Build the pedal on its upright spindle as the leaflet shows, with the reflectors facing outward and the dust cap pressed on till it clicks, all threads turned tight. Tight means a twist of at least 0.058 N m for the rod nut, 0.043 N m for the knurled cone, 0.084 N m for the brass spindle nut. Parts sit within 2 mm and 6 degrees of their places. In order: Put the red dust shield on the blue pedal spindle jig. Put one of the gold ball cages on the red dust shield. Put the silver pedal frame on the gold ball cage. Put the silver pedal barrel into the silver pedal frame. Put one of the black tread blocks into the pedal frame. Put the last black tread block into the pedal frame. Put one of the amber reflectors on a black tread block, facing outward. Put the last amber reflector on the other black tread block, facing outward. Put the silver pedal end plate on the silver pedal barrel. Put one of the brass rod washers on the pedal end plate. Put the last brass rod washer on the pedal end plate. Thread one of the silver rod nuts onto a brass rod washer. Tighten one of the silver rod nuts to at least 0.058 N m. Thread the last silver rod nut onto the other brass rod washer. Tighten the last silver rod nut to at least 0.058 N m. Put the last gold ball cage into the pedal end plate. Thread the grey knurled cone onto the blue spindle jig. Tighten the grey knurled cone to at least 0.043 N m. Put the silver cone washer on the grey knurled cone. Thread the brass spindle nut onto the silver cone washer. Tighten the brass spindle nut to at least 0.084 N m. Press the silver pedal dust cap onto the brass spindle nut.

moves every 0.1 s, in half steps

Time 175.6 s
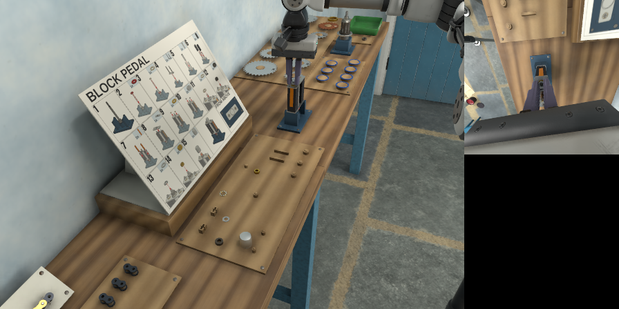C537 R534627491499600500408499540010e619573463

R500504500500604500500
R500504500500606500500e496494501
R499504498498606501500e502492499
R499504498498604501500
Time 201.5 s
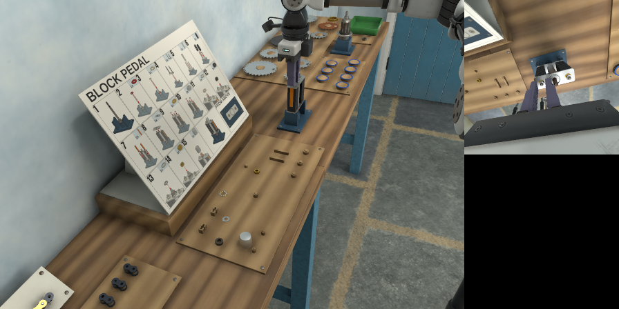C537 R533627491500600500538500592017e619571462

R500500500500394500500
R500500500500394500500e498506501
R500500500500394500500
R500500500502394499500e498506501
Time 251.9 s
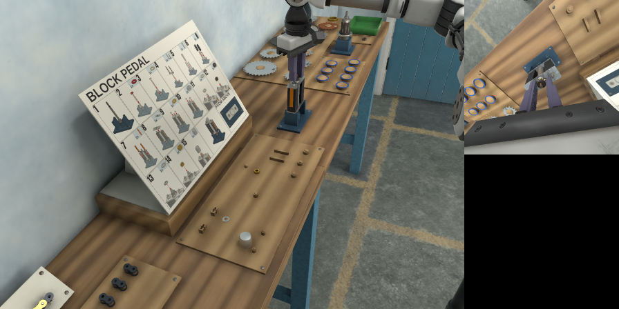C537 R536626497500600501425501434017e619577463

hold
R500500500498500501496
hold
R500500500500506500496
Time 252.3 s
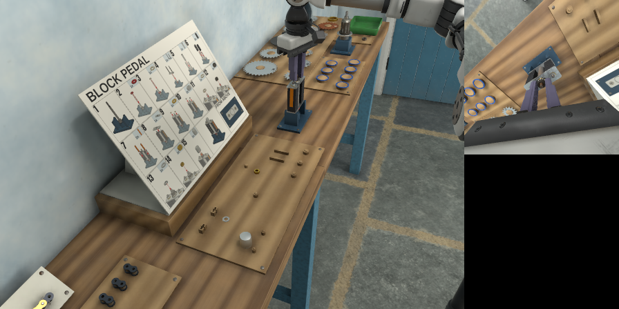C537 R536626497500600500424500435016e619577463

R500502500500542500500
R500502500500582500500
R500502500500600500500e500496500
R500502500500604500500
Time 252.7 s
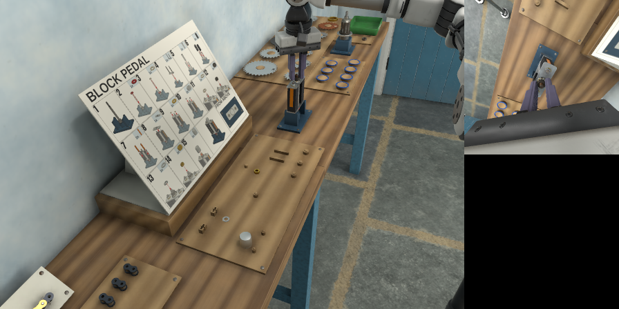C537 R536626497500600500401500489016e619577463

R500502500500604500500e500496500
R500502500500604500500
R500502500501604502500e500494500
R500502500501604502500
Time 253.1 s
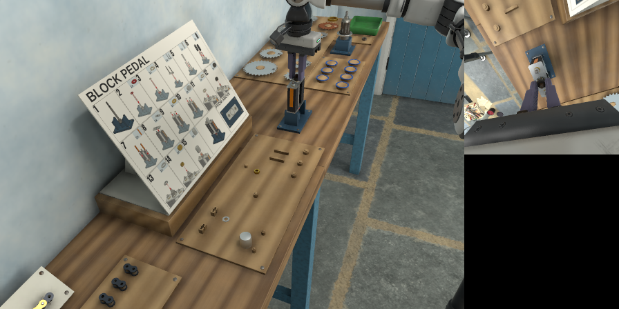C537 R537626497500600501422499563016e620576463

R500500500500604500500e502494499
R500500500500602500500
R500500500500602500500e502492499
R500500500500604500500
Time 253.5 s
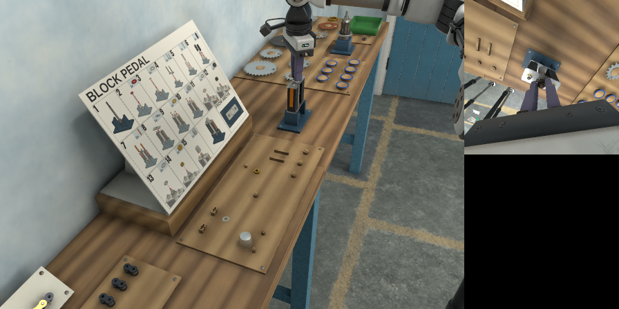C537 R537626497500600500489500599016e620575463

R500500500501604502500e502490499
R500500500501604502500
R500500500500604500500e502494499
R500500500500604500500
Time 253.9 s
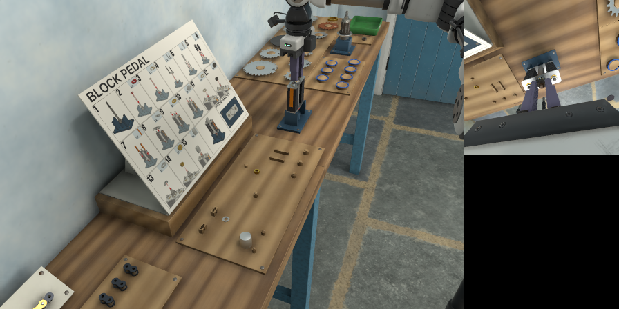C537 R537626496500600500555500584016e620574462

R500500500501604502500e502492499
R498500501501604502500
R498500501500604500500e497490500
R500500500500602500500
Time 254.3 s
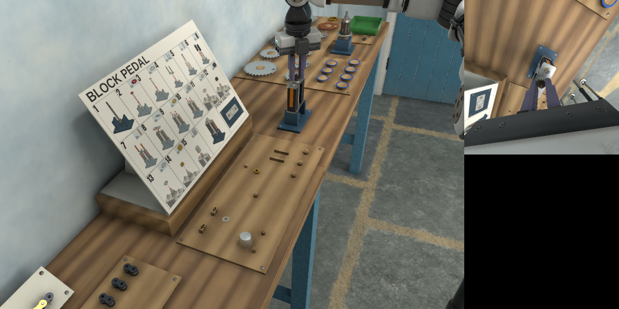C537 R536626496500600500599500510016e619572462

R500500500501602502500e503488497
R500500500501604502500
R500500500501604502500e503488497
R498500501501604502500
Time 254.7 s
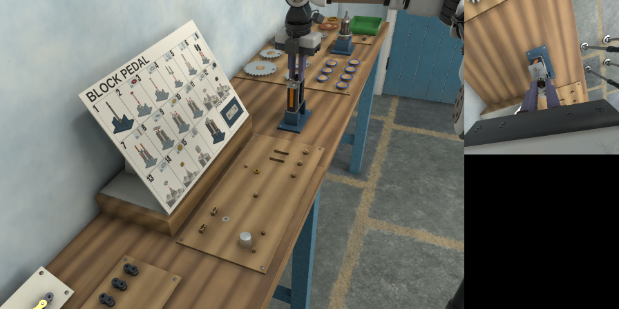C537 R536626496500600501578500437016e620570462

R500500500500604500500e499488498
R500500500500604500500
R500500500501604502500e499486498
R500500500501596502510
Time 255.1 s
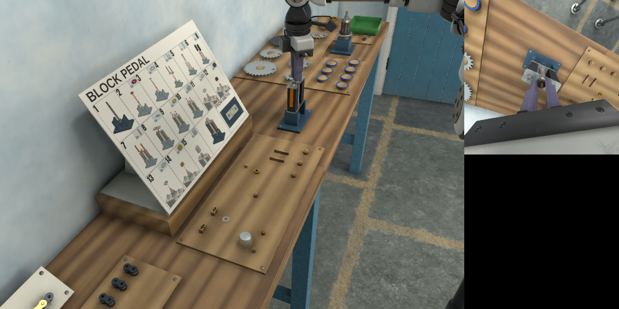C537 R536626496500600500511500401016e619567462

R500500500501560502507
hold
hold
R500500500500492500500
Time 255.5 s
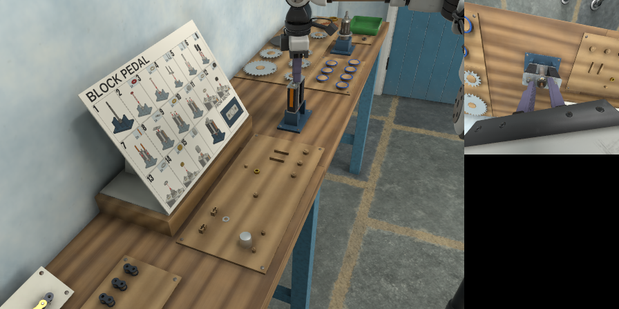C537 R536626496500600500494500400026e620567462

R500498500500456500500e500500500
R500498500499418498500
R500496500499400498500e498506501
R500496500500396500500
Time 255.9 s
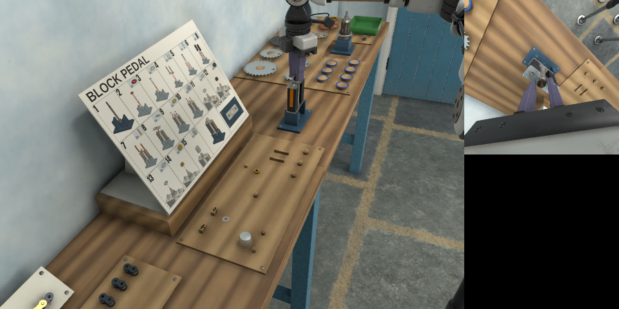C537 R536626496500600500544500410023e619568462

R500496500500396500500
R500498500500396500500e497508503
R500498500500396500500
R500498500502398499500
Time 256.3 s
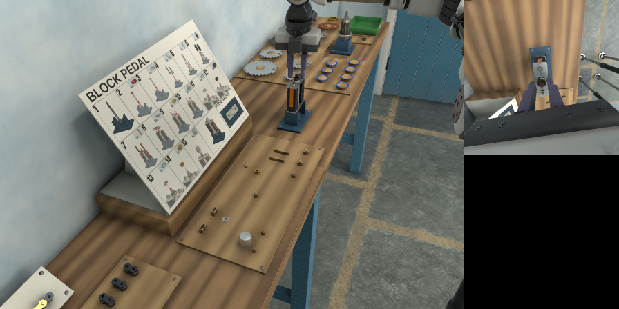C537 R536625496500600500597501477023e620570462

R500500500500398497500e498506501
R500500500499396498500
R500500500499396498500e498508501
R501500502500396500500
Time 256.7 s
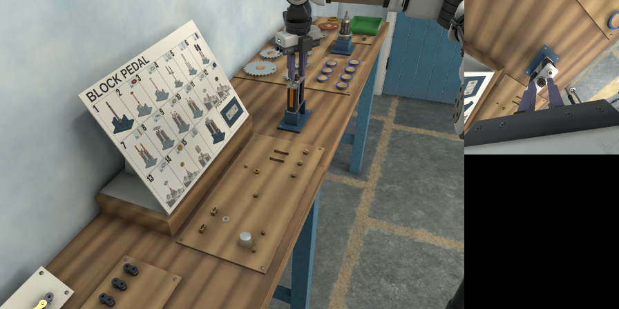C537 R536625497500600500585500552023e620572462

R500500500500396500500e498506501
R500500500500396500500
R500500500500396500500e500500500
R500500500499396498500
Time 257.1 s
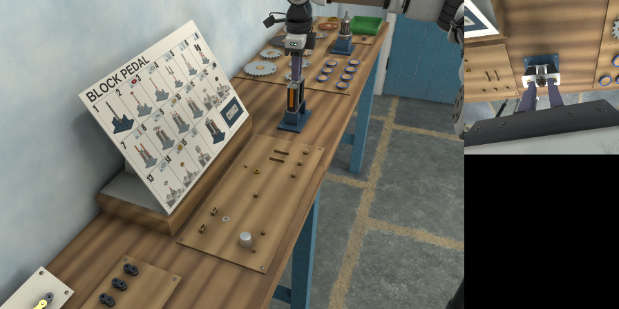C537 R537625497500600500523500597023e620574462

R500500500500398497500
R500502500502398499500e498506501
R500502500500396500500
R500502500500396500500e498506501
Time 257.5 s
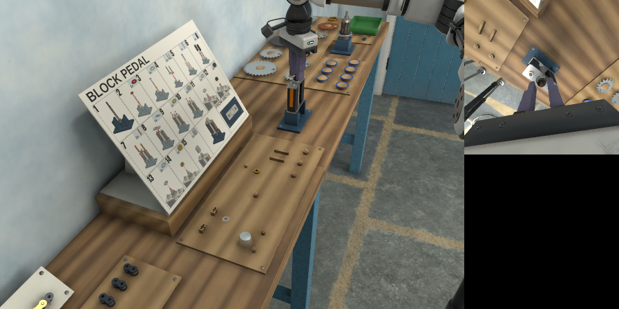C537 R537625497500600500456500590023e619575463

R500504500500396500500
R500504500500396500500e498506501
R500504500500396500500
R500504500500404500500e500500500
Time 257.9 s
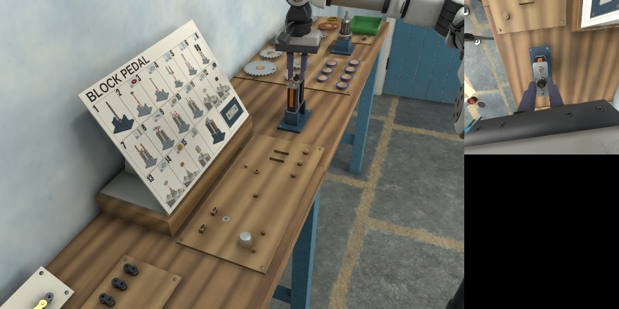C537 R536626497499600500403499524023e620577463

R500504500500440500500
hold
hold
R500500500500500500500
hold
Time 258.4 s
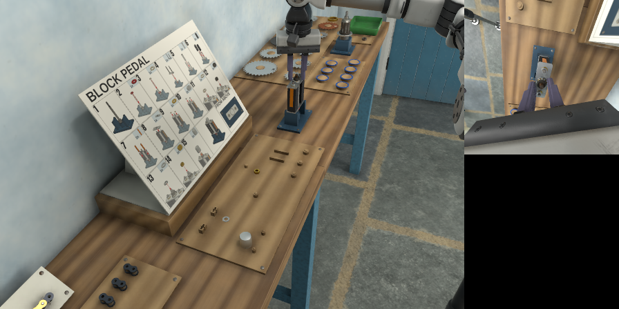C537 R536626497500600500400500506023e620577463

hold
R500500500500500500495
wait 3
R500498500500500500495
hold
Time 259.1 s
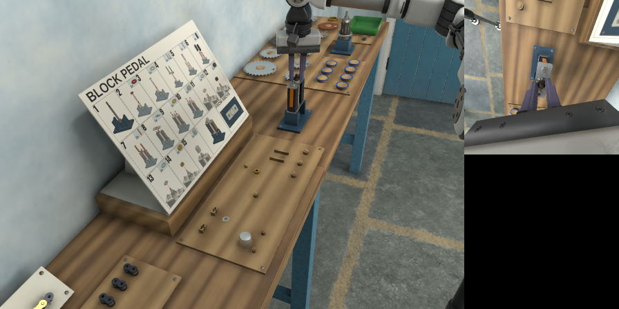C537 R536626497500600500400500506017e620577463

R500498500500508500495
R500498500500546500500
R500498500500584500495e500498500
R500498500500602500500
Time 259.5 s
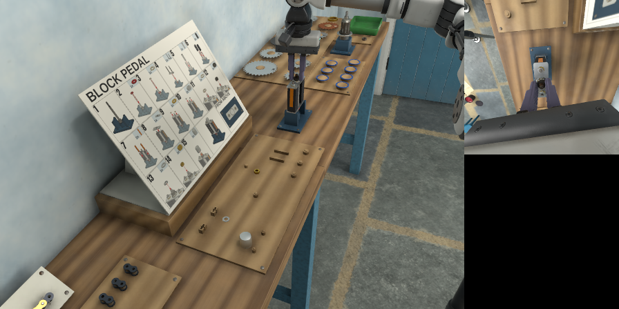C537 R536626497500600500404500529016e620577463

R500500500500604500500e502492499
R500498500500604500500
R500498500500606500500e502492499
R500498500501606502500
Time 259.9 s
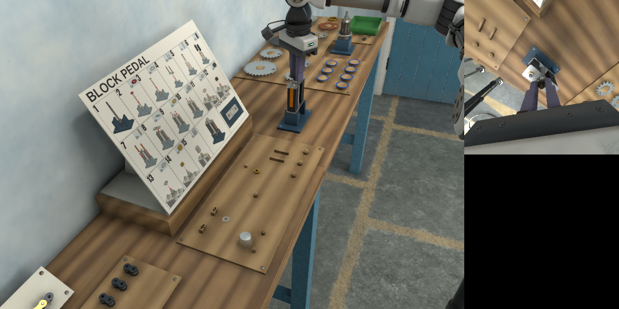C537 R536626497500600500463500593016e620576463

R500498500501606502500e500496500
R500498500500606500500
R500498500500604500500e502490499
R500498500500604500500
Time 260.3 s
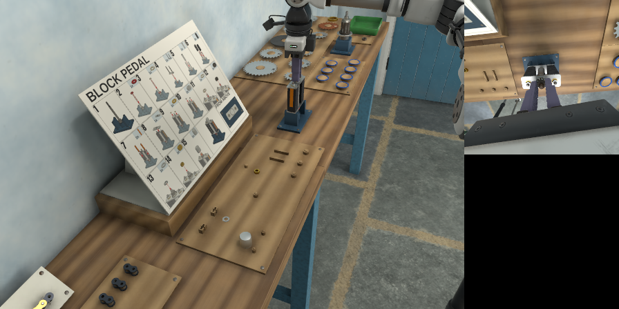C537 R536626496500600500540500592016e620575463

R500498500501606502500e502492499
R500498500501606502500
R500498500500602500500e497488500
R500498500500586500500
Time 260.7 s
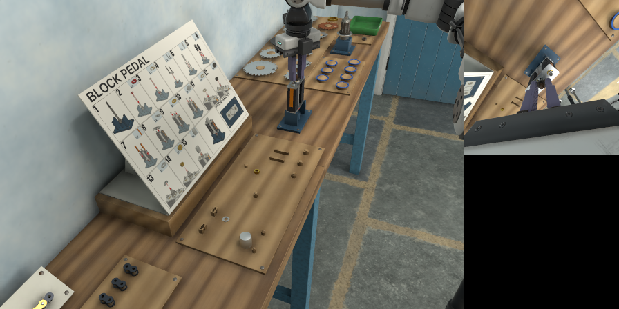C537 R536626496500600500590500545016e620573462

R500498500501570502500
R500498500501562502500e502494499
R500500500500560500500
R500500500500560500500
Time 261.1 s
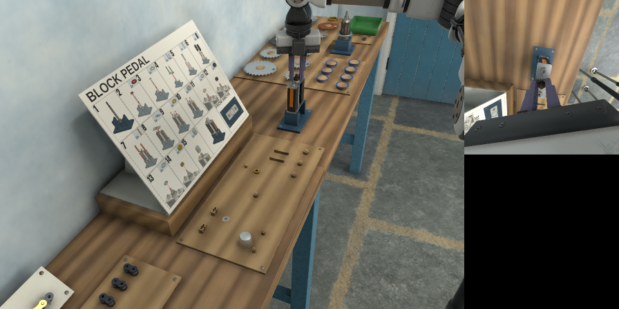C537 R536626497500600501599500487016e620572462

R500500500500560500504e502492499
R500500500498560501500
R500500500500556500500
R500500500500536500504
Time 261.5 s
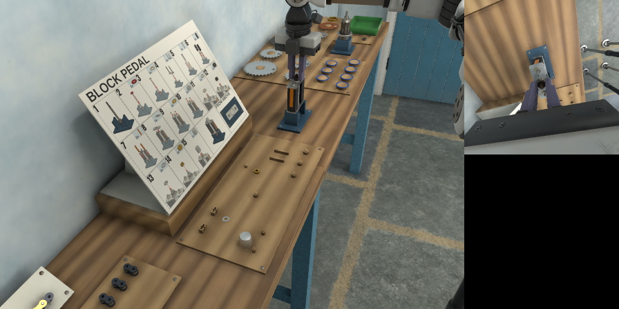C537 R536626497500600500584500446017e620571462

hold
hold
hold
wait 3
R500500500501516502500
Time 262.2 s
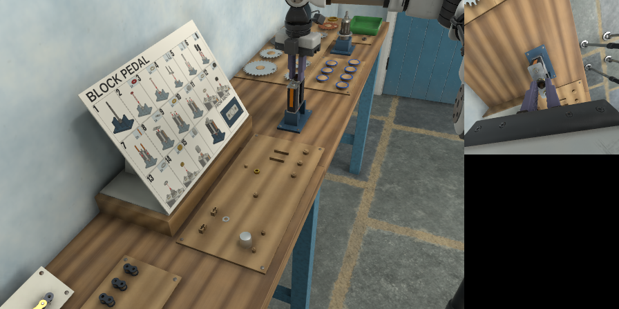C537 R536626496500600500581500442016e620571462

R500500500501534502500e502492499
R500500500500540500500
R500500500500536500500
R500500500500522500500
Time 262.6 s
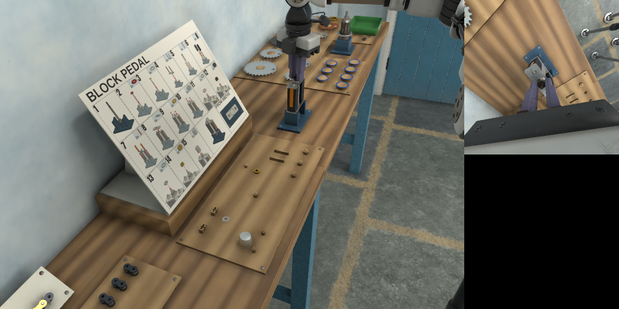C537 R536626496500600500563500423016e620570462

hold
hold
R500500500500516500500
R500500500500532500500
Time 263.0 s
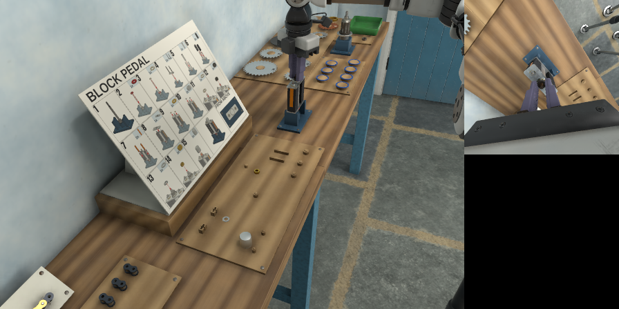C537 R536626496500600500557500418016e620570462

R500500500500538500500e497492500
R500500500500538500500
R500500500500524500500
hold
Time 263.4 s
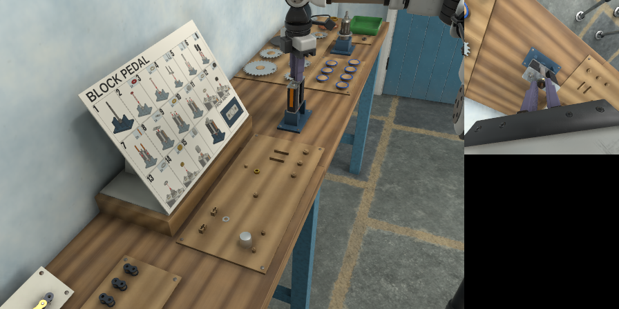C537 R536626496500600500536500407016e620569462

R500500500500502500500
hold
R500500500500502500510
R500500500500502500508
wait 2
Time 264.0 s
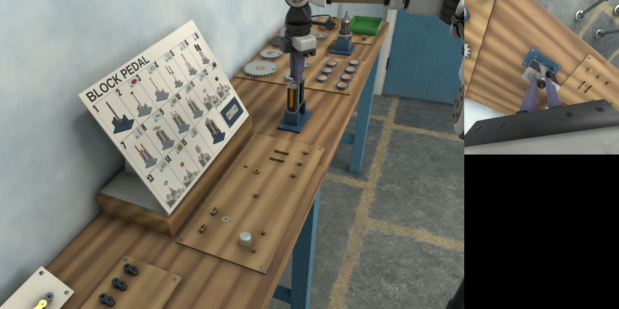C537 R536626496500600500535500406017e620569462

hold
hold
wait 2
R500482500
R497464497500498500500
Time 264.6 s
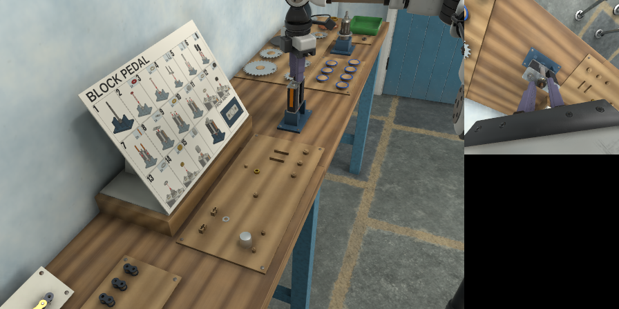C537 R536625496500600500534500406024e620569462

R487456477500492500500
R475462453500484500500e493476498
R464488429500480500500e490486500
R455516415500478500500e481500505
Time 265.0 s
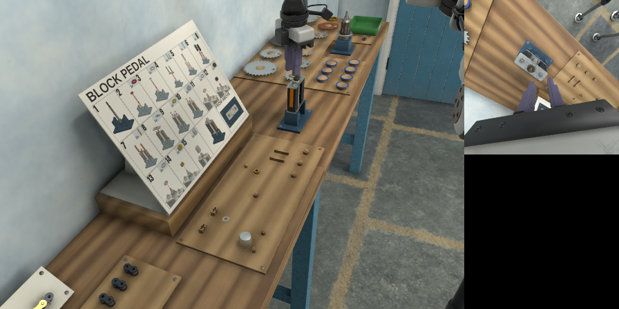C537 R532618487500600501544501410024e618565462

R453530410500476500500e473512508
R453530410500474500500e469512509
R453530410500474500500e466510509
R452532408498476501500e456510509
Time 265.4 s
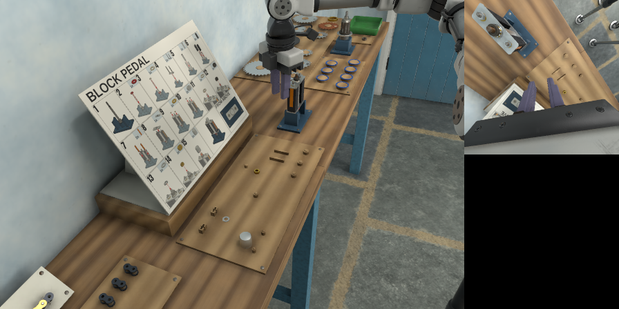C537 R521625467500600501560501420024e611567464

R452532408497476500500
R453530410499476498500
R453530410500476500500
R452530408498476501500e434512504
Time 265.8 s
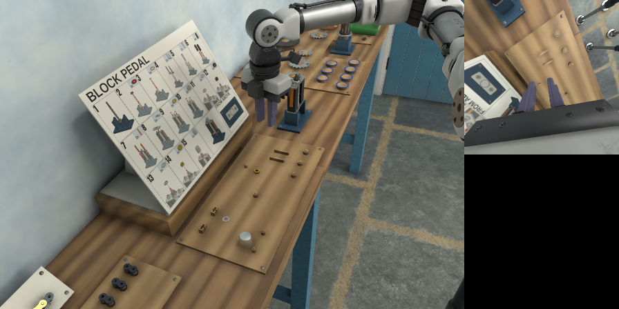C537 R511631447500600501574500432024e599570466

R452532408498474501500e429508501
R453530410500476500500
R453530410500476500500
R453530410500476500500
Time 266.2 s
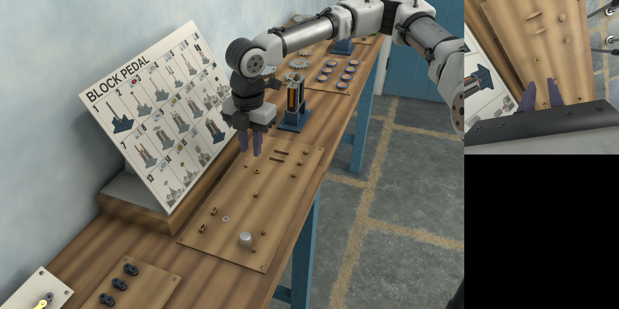C537 R501638427500600500585500447024e582573465

R452532408500476500500e412514483
R453530410498474501500e412510476
R455530413498476501500
R459530420500478500500
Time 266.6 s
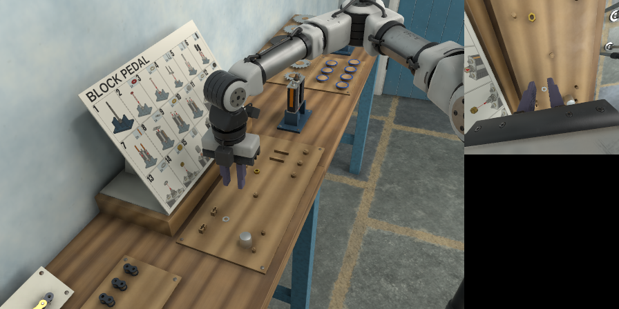C537 R491645407500600500593500464024e563576460

R469528443501484502500
R482526465500488500500
R493516485498494501500
hold
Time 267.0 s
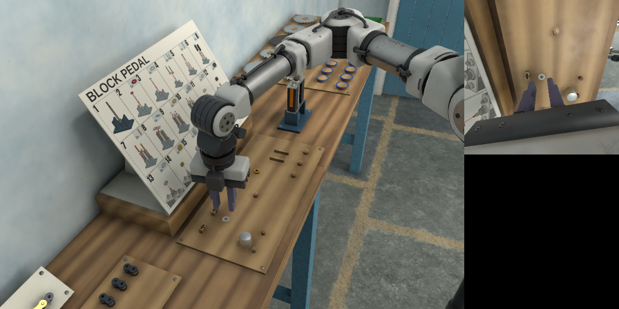C537 R486650398500600500596500473024e554580456

hold
hold
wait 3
R499508498
R499518498
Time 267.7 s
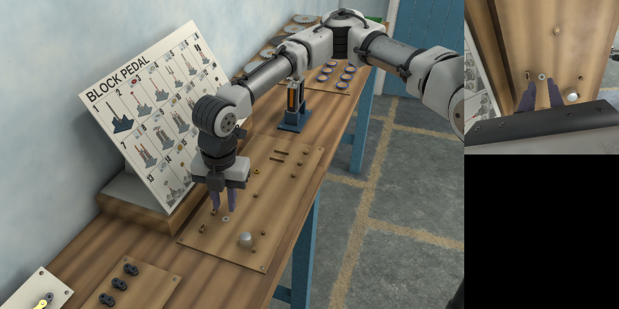C537 R486651398500600500596500473024e554581456

R500530500
R500538500e495512497
R500532500
R500522500
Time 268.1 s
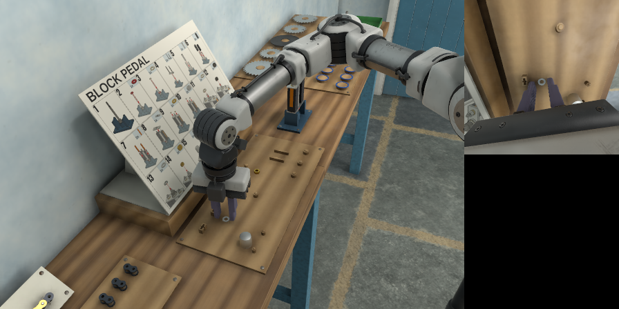C537 R486658398500600500596500473024e553583456

R500514500
R500508500
hold
R500504500500500500497
R500504500500500500496
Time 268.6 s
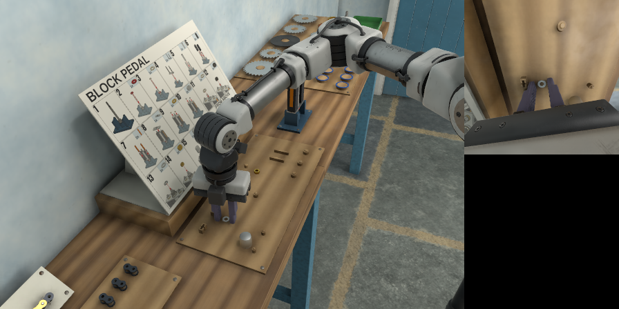C537 R486659398500600500596500473024e553585456

hold
hold
R500504500500500500497
hold
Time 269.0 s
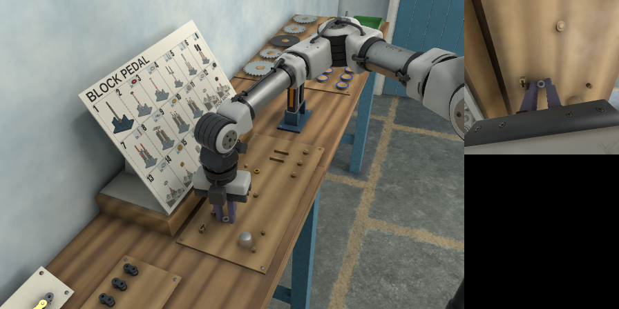C537 R486660398500600500596500473018e553585456

R498504501500500500497
hold
R498504501503500500497
hold
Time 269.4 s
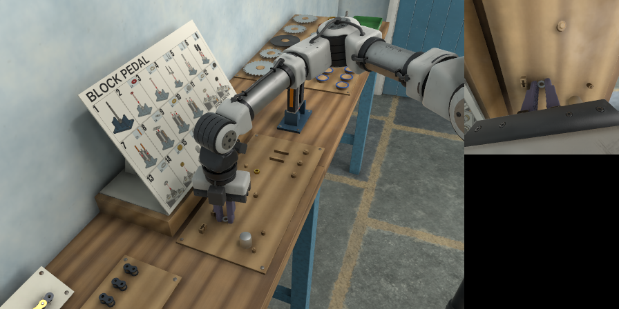C537 R486659398500600500596500473015e553585456

R501504502500500500500
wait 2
R500504500
hold
R500500500
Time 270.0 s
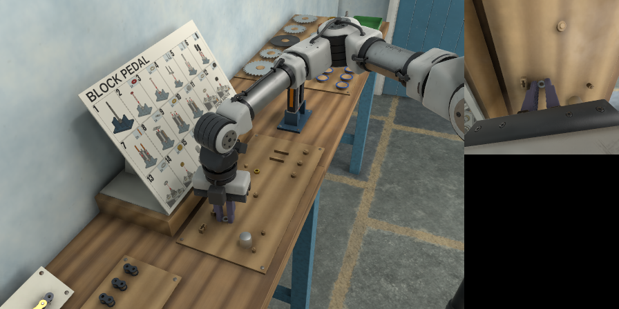C537 R486660398500600500596500473015e553585456

R500488500
R501468502
R505444509
R511430520500502500500e526458513
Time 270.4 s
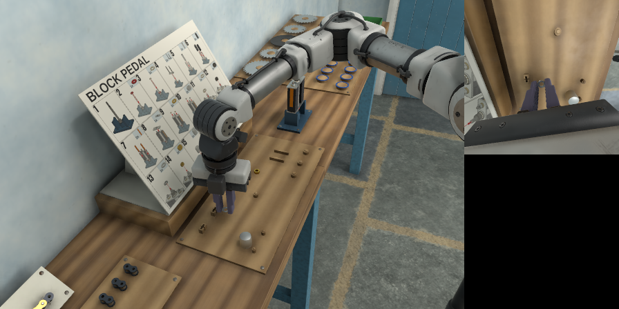C537 R486653399500600500596500473015e554582457

R525438547500504500500e546460519
R536454571500504500500e571472528
R542466584500504500500e581480527
R545470587500504500500e586482524
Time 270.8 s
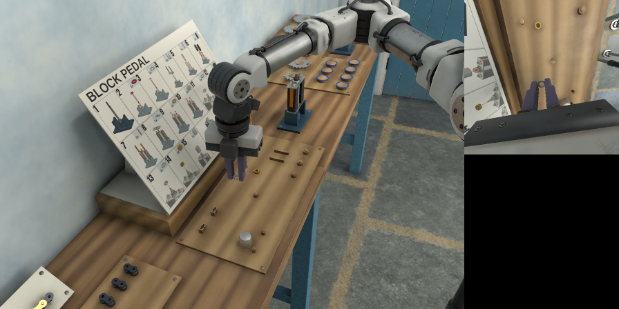C537 R495641415499600500595501470015e568575462

R546474586499504498500
R545474587500504497500
R545474587502504499500
R545472587500506500500e579484506
